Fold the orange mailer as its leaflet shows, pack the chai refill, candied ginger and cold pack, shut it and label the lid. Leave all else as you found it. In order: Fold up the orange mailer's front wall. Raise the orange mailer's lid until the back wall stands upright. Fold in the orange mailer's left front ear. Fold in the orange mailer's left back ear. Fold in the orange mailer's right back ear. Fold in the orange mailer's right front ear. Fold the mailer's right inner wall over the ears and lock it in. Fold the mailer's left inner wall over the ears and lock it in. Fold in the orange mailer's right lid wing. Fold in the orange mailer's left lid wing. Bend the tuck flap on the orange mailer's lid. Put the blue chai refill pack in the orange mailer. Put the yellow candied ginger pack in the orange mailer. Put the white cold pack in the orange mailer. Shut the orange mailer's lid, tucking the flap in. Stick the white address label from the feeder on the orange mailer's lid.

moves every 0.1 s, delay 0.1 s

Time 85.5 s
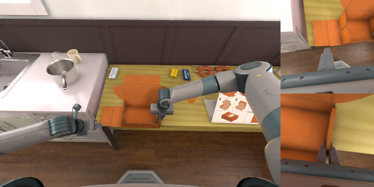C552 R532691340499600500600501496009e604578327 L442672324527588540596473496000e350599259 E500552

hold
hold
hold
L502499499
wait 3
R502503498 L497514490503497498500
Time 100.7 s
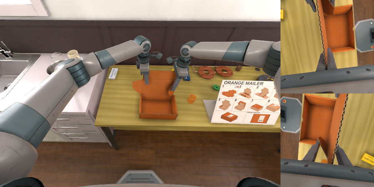C552 R553653383487599495501505600055e614556326 L513648386514599497496497400003e436581336 E500552

hold
R499500503
hold
R499500501500500500460
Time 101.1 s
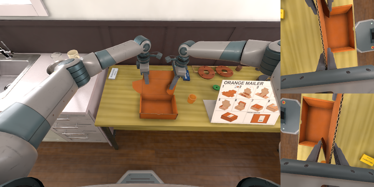C552 R551653384486599496501504600042e612557327 L513648386514599497497497400003e436581336 E500552

R500500500500500500460
R500500500500500500487
hold
R500501500
R500505499e494501504
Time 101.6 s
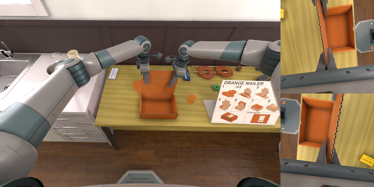C552 R551653384486599496501504600009e613557326 L513648386514599497498497400003e436581336 E500552

R500510498e494504504 L498512497500500500533
L498507499
R500511498 L495499502500500499530
L480489505
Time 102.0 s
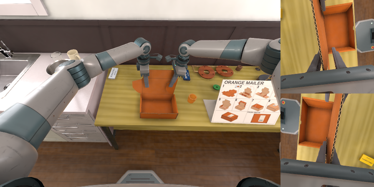C552 R551652385485599496501504600009e612555327 L513650386513599497497497400044e436582335 E500552

L463493503500500499504
L447499502
L438503501500500500504e451501493
L435504502
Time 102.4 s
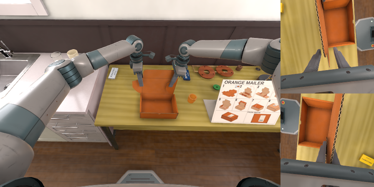C552 R551652385485599497501504600009e612555327 L501648387514599497498497400052e428581335 E500552

L438505505
L452506519
L469508534499500500503
L487509547
